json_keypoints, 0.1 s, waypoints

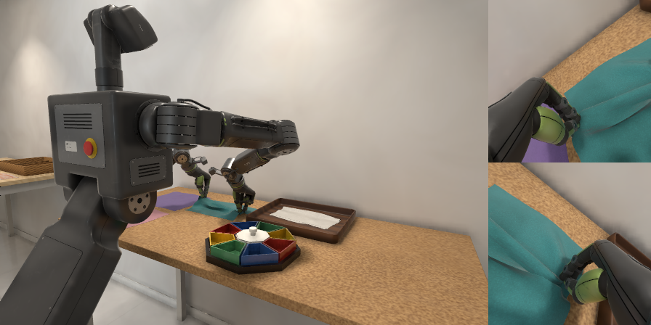R 538 -71 14, 0 5 -100, 100 1 1, 0, tips 14 48 120, 23 51 125, 6 57 122, -9 41 57, -22 41 52. L 539 121 53, 2 -6 -100, -100 1 -2, 0, tips 17 -37 123, 22 -44 124, 6 -46 125, -10 -43 56, -22 -41 51. Base. Camera -447 -692 386, 84 52 -14, 52 -85 1
{"right": {"points": [536.9, -77.0, 133.8, 527.5, -71.0, 13.9, 547.5, -70.8, 14.1], "thumb": [14.2, 47.6, 120.1], "index": [23.2, 51.1, 124.8], "middle": [6.1, 57.3, 122.0], "ring": [-9.5, 40.9, 56.8], "little": [-21.6, 41.3, 51.5]}, "left": {"points": [536.6, 128.4, 172.8, 529.2, 121.4, 52.9, 549.2, 121.2, 53.3], "thumb": [16.6, -37.2, 122.9], "index": [22.4, -44.2, 123.6], "middle": [5.8, -45.9, 124.9], "ring": [-10.1, -42.8, 55.7], "little": [-21.8, -41.5, 50.7]}, "base": [0.0, 0.0, 0.000]}

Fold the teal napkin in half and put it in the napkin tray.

{"right": {"points": [535.3, -78.3, 131.2, 526.7, -72.6, 11.2, 546.7, -72.3, 11.5], "thumb": [19.4, 70.9, 107.3], "index": [18.4, 33.0, 116.9], "middle": [5.2, 46.2, 117.7], "ring": [-10.7, 43.0, 55.7], "little": [-21.6, 42.1, 51.0]}, "left": {"points": [537.7, 127.8, 173.2, 529.3, 121.0, 53.3, 549.3, 120.8, 53.5], "thumb": [19.8, -68.3, 107.5], "index": [18.6, -32.1, 116.5], "middle": [3.9, -29.6, 114.2], "ring": [-10.2, -43.0, 55.3], "little": [-21.1, -40.6, 51.5]}, "base": [0.0, 0.7, 0.000]}
